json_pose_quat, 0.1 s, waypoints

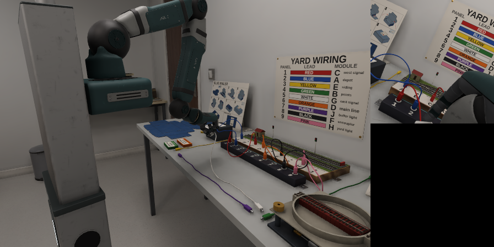R 481 49 126, 40 24 -88, 91 -25 34, 1, tips 16 35 124, 16 58 126, 6 44 66. Base. Camera -174 -684 417, 56 79 -24, 81 -59 -4
{"arm": {"position": [0.481, 0.049, 0.126], "rotation": [0.032, 0.752, 0.613, 0.238], "gripper": 0.001, "thumb": [0.016, 0.035, 0.124], "index": [0.016, 0.058, 0.126], "middle": [0.006, 0.044, 0.066]}, "base": [0.000, 0.000, 0.000]}

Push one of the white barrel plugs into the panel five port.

{"arm": {"position": [0.492, 0.022, 0.142], "rotation": [0.107, 0.712, 0.677, 0.149], "gripper": 0.000, "thumb": [0.017, 0.044, 0.122], "index": [0.017, 0.049, 0.123], "middle": [0.006, 0.044, 0.063]}, "base": [0.000, 0.000, -0.001]}
